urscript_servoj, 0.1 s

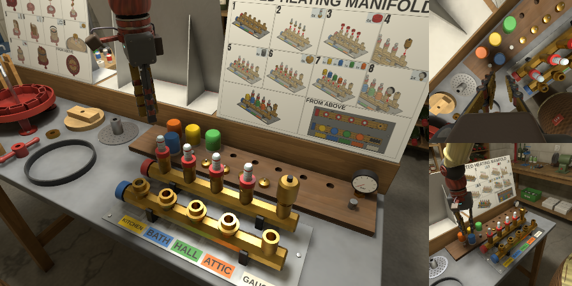R joints 7 18 34 88 0 40 48, 595 -66 1001, -2 0 -100, -82 -58 1, 25. Torso joints 325. Base. Camera 86 -332 1322, 78 17 -60, 21 -98 -2
servoj([0.1168, 0.3138, 0.5992, 1.5357, -0.0063, 0.7034, 0.8421])
rq_move(207)
set_torso([0.325])
set_base([0.000, 0.000, 0.0000])

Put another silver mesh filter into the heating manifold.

servoj([0.1003, 0.4254, 0.6023, 1.4455, -0.0015, 0.6638, 1.0103])
set_base([0.000, 0.000, 0.0001])
